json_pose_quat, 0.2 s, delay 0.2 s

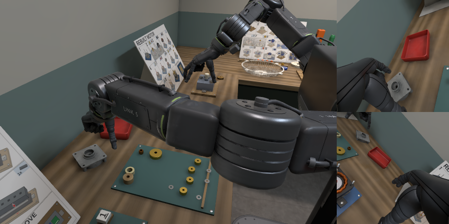R 452 -118 173, 0 0 -100, 98 18 0, 81, tips 13 -11 103, 20 88 105, 6 90 105, -8 34 56, -18 33 50. L 658 204 104, -1 0 -100, -84 55 1, 61, tips 12 11 103, 13 -89 104, 6 -36 62, -8 -34 55, -18 -32 50. Base. Camera 362 634 482, 23 -83 -51, -96 -27 2
{"right": {"position": [0.452, -0.118, 0.173], "rotation": [0.000, -0.641, -0.767, 0.001], "gripper": 0.081, "thumb": [0.013, -0.011, 0.103], "index": [0.020, 0.088, 0.105], "middle": [0.006, 0.090, 0.105], "ring": [-0.008, 0.034, 0.056], "little": [-0.018, 0.033, 0.050]}, "left": {"position": [0.658, 0.204, 0.104], "rotation": [0.004, 0.475, -0.880, -0.002], "gripper": 0.061, "thumb": [0.012, 0.011, 0.103], "index": [0.013, -0.089, 0.104], "middle": [0.006, -0.036, 0.062], "ring": [-0.008, -0.034, 0.055], "little": [-0.018, -0.032, 0.050]}, "base": [0.000, 0.000, 0.000]}

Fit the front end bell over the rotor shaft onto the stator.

{"right": {"position": [0.453, -0.118, 0.172], "rotation": [0.001, -0.641, -0.768, 0.001], "index": [0.020, 0.089, 0.104], "little": [-0.018, 0.033, 0.049]}, "left": {"position": [0.718, 0.202, 0.062], "rotation": [0.000, 0.475, -0.880, -0.001], "index": [0.012, -0.089, 0.103], "middle": [0.006, -0.037, 0.062]}}
